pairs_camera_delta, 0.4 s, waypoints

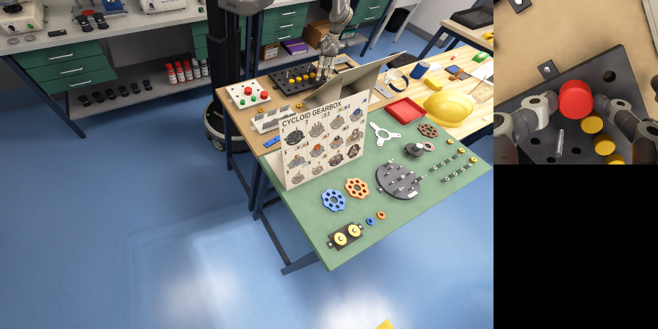R 437 -563 1215, -4 54 84, -6 84 -54, 37, tips 0 -32 175, 30 95 177, 0 29 178, -30 98 176. Base. Camera 1588, 4 -54 -84

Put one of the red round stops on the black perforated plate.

position x=+0 y=+2 z=+3 rotation rx=+0.0 ry=+0.1 rz=+0.0 grip=-15 thumb thumb_x=+0 thumb_y=+12 thumb_z=-3 index index_x=+0 index_y=+0 index_z=-1 middle middle_x=+0 middle_y=-18 middle_z=-5 ring ring_x=+0 ring_y=+0 ring_z=+0 | base forward=+0 left=+0 turn_left=+0.0
